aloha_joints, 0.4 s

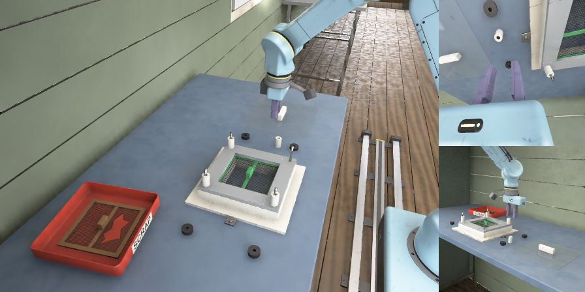R joints 41 33 17 103 -27 54 -32, 499 -248 129, 0 0 -100, 0 100 0, 28. Torso joints 488. Base. Camera 337 546 585, 31 -75 -58, -92 -38 0
[0.723, 0.580, 0.296, 1.792, -0.473, 0.941, -0.565, 0.39, 0.488, 0.000, 0.000, 0.000]

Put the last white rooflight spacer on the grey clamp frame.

[0.737, 0.676, 0.256, 1.856, -0.463, 0.755, -0.516, 0.39, 0.488, 0.000, 0.000, 0.000]
